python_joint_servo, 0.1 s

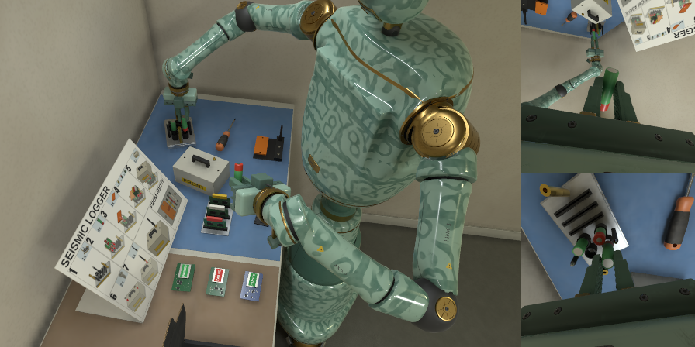R joints 45 68 -70 78 100 -75 -34, 391 -504 115, 0 1 -100, -90 43 0, 17. L joints 42 50 -37 120 120 -68 -33, 402 91 410, 12 -89 -45, 96 0 26, 17. Torso joints 517. Base. Camera 596 579 1040, -29 -59 -75, -92 40 5
right.servo_j([0.794, 1.193, -1.225, 1.369, 1.748, -1.317, -0.588])
right.gripper.move(0.017)
left.servo_j([0.731, 0.868, -0.644, 2.091, 2.089, -1.186, -0.568])
left.gripper.move(0.017)
torso.move(0.517)
base.move(0.000, 0.000, 0.000)

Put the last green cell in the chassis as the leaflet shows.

right.servo_j([0.791, 1.187, -1.225, 1.360, 1.746, -1.313, -0.594])
right.gripper.move(0.011)
left.gripper.move(0.011)
